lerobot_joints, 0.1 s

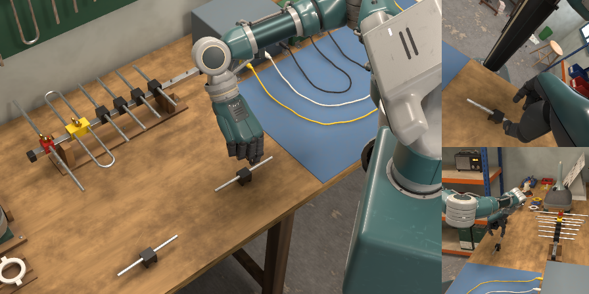R joints 82 74 -96 110 118 -89 -109, 349 -265 91, 1 0 -100, -78 62 -1, 21, tips 15 22 124, 15 72 125, 6 43 74, -10 40 66, -21 39 59. Torso joints 616. Base. Camera 145 559 1086, 19 -63 -76, -96 -30 0
{"j1.pos": 82.3, "j2.pos": 73.7, "j3.pos": -95.7, "j4.pos": 109.6, "j5.pos": 118.4, "j6.pos": -89.1, "j7.pos": -109.0, "grip.pos": 22, "thumb_x.pos": 14.9, "thumb_y.pos": 21.7, "thumb_z.pos": 124.1, "index_x.pos": 14.8, "index_y.pos": 72.5, "index_z.pos": 125.2, "middle_x.pos": 6.1, "middle_y.pos": 43.3, "middle_z.pos": 73.9, "ring_x.pos": -10.0, "ring_y.pos": 40.1, "ring_z.pos": 65.8, "little_x.pos": -21.1, "little_y.pos": 38.6, "little_z.pos": 59.2, "t1.pos": 615.6, "forward.pos": 0.0, "left.pos": 0.0, "turn_left.pos": 0.0}

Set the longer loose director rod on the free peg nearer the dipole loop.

{"j1.pos": 88.3, "j2.pos": 71.5, "j3.pos": -107.0, "j4.pos": 108.6, "j5.pos": 118.2, "j6.pos": -85.6, "j7.pos": -113.8, "grip.pos": 22, "thumb_x.pos": 15.0, "thumb_y.pos": 21.8, "thumb_z.pos": 124.1, "index_x.pos": 14.7, "index_y.pos": 71.9, "index_z.pos": 125.2, "middle_x.pos": 6.1, "middle_y.pos": 43.2, "middle_z.pos": 73.8, "ring_x.pos": -10.1, "ring_y.pos": 40.2, "ring_z.pos": 65.4, "little_x.pos": -21.1, "little_y.pos": 38.9, "little_z.pos": 58.8, "t1.pos": 614.3, "forward.pos": 0.0, "left.pos": 0.0, "turn_left.pos": 0.0}
